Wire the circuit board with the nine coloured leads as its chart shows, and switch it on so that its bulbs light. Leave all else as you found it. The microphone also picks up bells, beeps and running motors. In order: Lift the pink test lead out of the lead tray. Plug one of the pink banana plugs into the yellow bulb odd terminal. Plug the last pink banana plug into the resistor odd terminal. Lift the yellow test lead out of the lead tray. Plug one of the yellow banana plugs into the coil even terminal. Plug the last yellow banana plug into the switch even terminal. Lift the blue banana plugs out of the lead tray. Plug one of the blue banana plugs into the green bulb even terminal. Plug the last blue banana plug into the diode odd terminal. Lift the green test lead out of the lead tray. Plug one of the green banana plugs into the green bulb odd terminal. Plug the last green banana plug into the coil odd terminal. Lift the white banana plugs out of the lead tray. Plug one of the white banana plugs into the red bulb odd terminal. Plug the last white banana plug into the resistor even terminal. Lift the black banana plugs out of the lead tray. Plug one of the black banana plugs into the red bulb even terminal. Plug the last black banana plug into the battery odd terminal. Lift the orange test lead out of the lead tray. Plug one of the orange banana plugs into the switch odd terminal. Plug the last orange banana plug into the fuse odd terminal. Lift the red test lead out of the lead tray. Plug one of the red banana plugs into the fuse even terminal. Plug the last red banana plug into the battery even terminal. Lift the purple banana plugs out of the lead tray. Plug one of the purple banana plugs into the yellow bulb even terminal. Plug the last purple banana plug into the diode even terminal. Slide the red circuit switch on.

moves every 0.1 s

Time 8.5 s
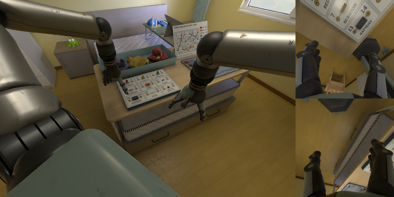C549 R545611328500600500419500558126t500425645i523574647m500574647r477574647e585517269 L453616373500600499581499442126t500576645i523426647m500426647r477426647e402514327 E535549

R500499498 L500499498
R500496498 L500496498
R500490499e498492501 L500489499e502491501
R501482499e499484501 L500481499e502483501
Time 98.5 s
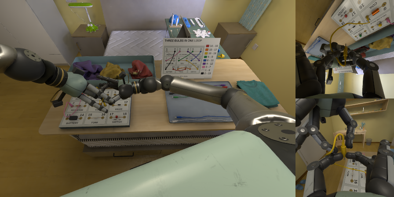C554 R445603328403500476476501597005t500487629i523591639m500509631r477582643e588598317 L446596326536587534431501572019t500519645i523397629m500482647r477398629e364531253 E482554

Lt500495500m500506500
Lt500495500m500506500
Lt500495500m500507499
Lt500500499m500507499
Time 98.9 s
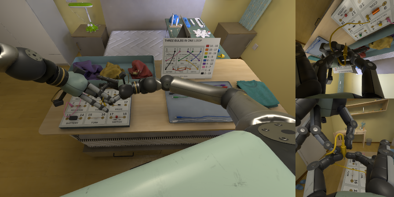C554 R445603328403500475475500597005t500487629i523591639m500509630r477582643e588598318 L446596327536587534431501572011t500515645i523397629m500487647r477398629e364531253 E481554

L501500499t500501500m500507499
Lt500498499m500503499
Lt500489496i500502501m500515493r500502502
Lt500480491i500505504m500526485r500506505
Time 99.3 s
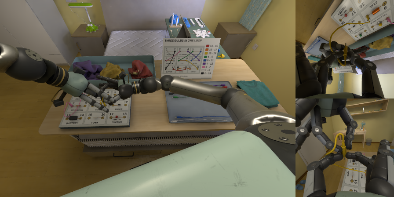C554 R445603328403500475475500597005t500487629i523591639m500509630r477582643e588598318 L446596327536587534431501572006t500514645i523399631m500491646r477399630e364531253 E481554

Rm500495497 Lt500475487i500506505m500534478
Rt500501499i500503498m500498498r500505498 Lt500481491i500506505m500526485r500506505
Rt500497500i500508494m500503500r500511494 Lt500488495i500506505m500517491r500506505
Rt500495500i500509493m500507500r500517489 Lt500490496i500507505m500516493r500507505
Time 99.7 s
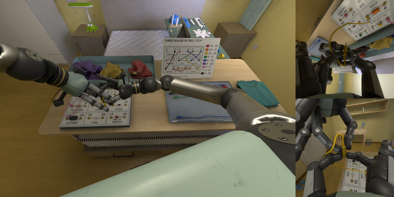C554 R445603328403500476476500597007t500486628i523595636m500511630r477589639e588598318 L446596327536587534431501572005t500513644i523406636m500490646r477406636e364531253 E481554

Rt500494500i500505495m500508500 Li500507504r500507505
Ri500504496m500505500r500510492 Li500507504r500507504
Ri500504496 Lt500489496i500507504r500507504
Rt500498501r500503497 Li500507504
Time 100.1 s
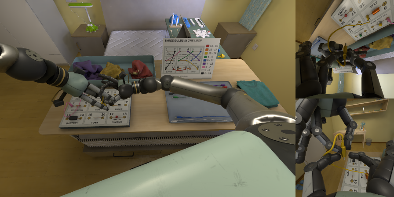C554 R445603328403500476476500597017t500482628i523600631m500517630r477601630e588598318 L446596326536587534431501572005t500513644i523413641m500490647r477414641e364531253 E481554

R502500499i500503498 Li500507504r500505503
R506500500
R512500502 Li500504502m500517492r500504502
R520501505502500500500
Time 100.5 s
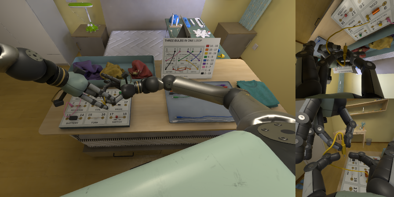C554 R449603329403500476476500597019t500480629i523603629m500517630r477602629e590598317 L446596327536587534431501572005t500513645i523421645m500490647r477419644e364531253 E481554

R528502507505500499500t500501500
R533501511512499497500
R535500515521498495500 L502500499
R536499517529496493500e521462506 L505507499500498500500
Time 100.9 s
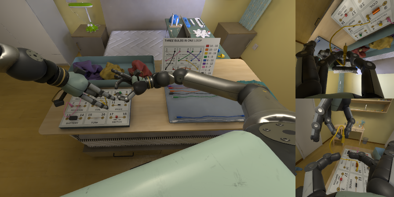C554 R463604335404512475473479594018t500481629i523603629m500517630r477602629e600590315 L447596327536587534430500572005t500513645i523421645m500490647r477420645e364531253 E481554

R535499518533494492500 L509516500500496500500
R534498518533492491500 L515528500500493500500
R533499518532491491500 L520539500500491499500i500501500r500501500
R533499518531489491500 L524545501501489499500t500488495m500519491
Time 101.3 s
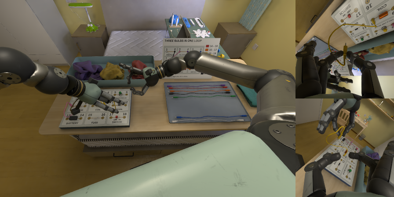C554 R476605342409533476461446574018t500481629i523603629m500517630r477602629e608574317 L452608327533587537424501565005t500513645i523422645m500490647r477421645e367536261 E481554

R534499518531486491500 L525549500501488499500r500501500e516523531
R535498518532484490500 L522550500501490499500t500485494m500522489r500501500
R534499517531483490500 L515548500501493500500t500483492m500525486
R533502512529481490500 L508547498500496500500t500481491m500529484
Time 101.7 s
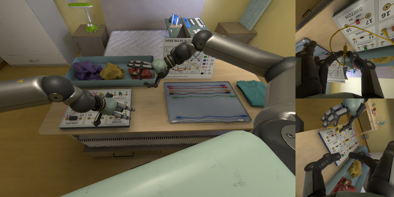C554 R492606350420556477440427532018t500481629i523603629m500517630r477602629e609563318 L461630328528586542416501554004t500512645i523422645m500490647r477422645e373547272 E481554

R531506506527480490500 L502543498t500479489m500532481
R531512499526478489500 L499537498t500477488m500534478e501525500
R531516493525476488500 L499529499501500500500t500479489m500531481e501518500
R532518491524475489500 L499520499t500485493i500502501m500523488r500502501e500511500
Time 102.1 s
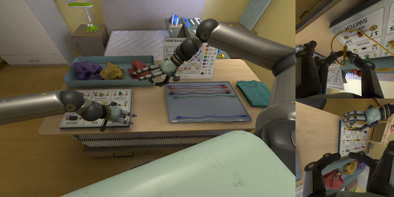C554 R508612350440578480426437476018t500481629i523603629m500517630r477602629e610556318 L462647328527586542415501552004t500512644i523422645m500490647r477422645e375558273 E481554

R531518491522475489500 L500511498t500490496m500517492e500509499
R531518491520474488500 L500504499i500501500r500501501e500503500
R531518491519472487500e499487502 Le500501500
R532519491518470487500e499481501 Li500499500r500499500
